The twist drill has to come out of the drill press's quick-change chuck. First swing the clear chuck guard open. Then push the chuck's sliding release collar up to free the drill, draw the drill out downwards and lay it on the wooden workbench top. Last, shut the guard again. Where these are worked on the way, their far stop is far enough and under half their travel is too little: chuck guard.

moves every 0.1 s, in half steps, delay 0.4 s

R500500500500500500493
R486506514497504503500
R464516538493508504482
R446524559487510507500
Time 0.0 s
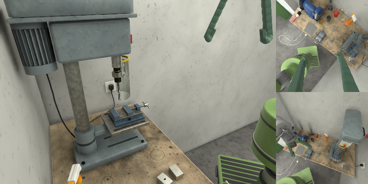C525 R578524393500600500405500532140e670465408

R433528569486514508476
R431530573486516511500
R428532573487516513483
R427532574487516513500
R426532576484516513484
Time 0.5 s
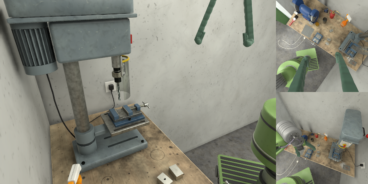C525 R567528404496600492408499540119e665466411

R426532576484516513500
R428532576486516514483
R427530574486516514500
R430530574486516514484
R428532576486516514500
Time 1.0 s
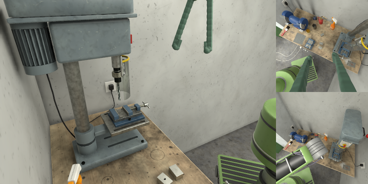C525 R547537425484596478415498553092e654470420

R428532576486516514483
R428532576486516514500
R426532576487516515483
R427532574487518515500
R427532574486518514490
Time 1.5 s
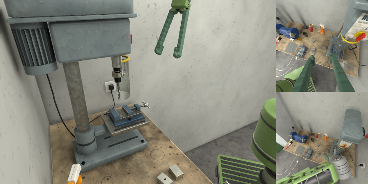C525 R528546446469589467424498565067e641478433

R427534574484518515500
R426536576486518517500
R430532560487516515500
R432528533490514513500
R449520514494508508500
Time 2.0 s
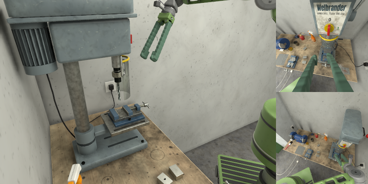C525 R508555466454580461435499576045e629492448

R477508503
hold
R501498499501502501500
hold
R499500499500500500477
